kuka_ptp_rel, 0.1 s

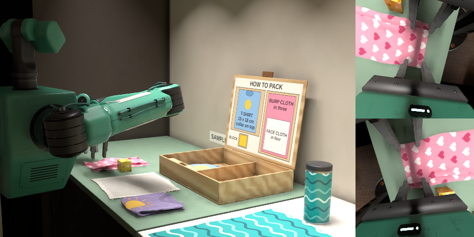R joints 99 -7 -97 95 -87 68 23, 417 233 62, 4 23 -97, 99 -17 0, 36. L joints 83 79 -83 124 103 -81 -54, 433 333 61, -5 -30 -95, -99 14 1, 36. Torso joints 505. Base. Camera -422 -1380 493, 60 78 -15, 79 -61 0

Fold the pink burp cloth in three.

R: PTP_REL {A1 -0.55, A2 -0.14, A3 -0.64, A4 -0.07, A5 -0.64, A6 -0.52, A7 0.14}
L: PTP_REL {A1 -0.78, A2 -0.03, A3 -0.40, A4 -0.04, A5 -0.73, A6 0.86, A7 -0.22}
